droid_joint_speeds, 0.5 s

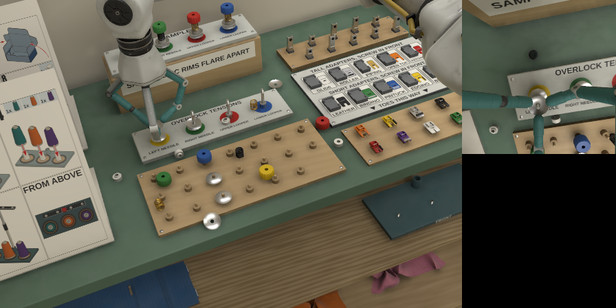R joints 45 91 -56 66 -85 78 7, 393 -710 18, 0 0 -100, -85 53 0, 22, tips 0 -17 166, 15 8 167, -16 9 167. Torso joints 350. Base. Camera 368 112 732, -10 -71 -70, -97 22 -9

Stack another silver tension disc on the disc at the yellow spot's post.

[-0.02, -0.02, -0.02, -0.02, 0.01, -0.04, -0.01, 0.96, 0.000, 0.000, 0.000, 0.000, 0.000, 0.000, 0.000, 0.000, 0.000, 0.000, 0.000, 0.000, 0.000]
